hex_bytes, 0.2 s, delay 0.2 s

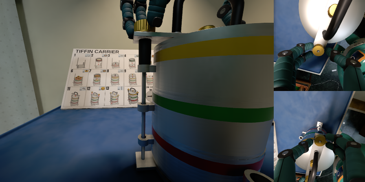R 180 -66 158, -1 100 0, 36 1 -93, 28, tips 0 -23 146, 12 22 146, -12 22 147. L 12 -65 141, 0 100 2, 36 2 -93, 27, tips 0 22 145, 12 -21 146, -12 -22 147. Base. Head 16 11. Camera 153, 0 18 98, 100 0 0

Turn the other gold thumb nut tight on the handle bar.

7F17FF8057F98163D1F5B8008417DE8007C97EB8007DA7E98067F980680D7F03D0E058007C27E88008247F48008357ED800800800800800
